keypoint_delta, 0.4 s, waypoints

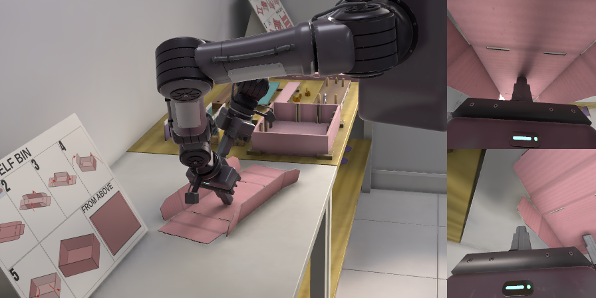R -35 706 1774, -43 89 -12, 45 10 -89, 0. L -18 733 1585, 30 81 50, -85 -1 53, 0. Base. Camera 750, -1 36 93, 100 4 0

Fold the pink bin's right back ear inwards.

R499500502499501504503501496 L500509499495503499503503494 B500500500
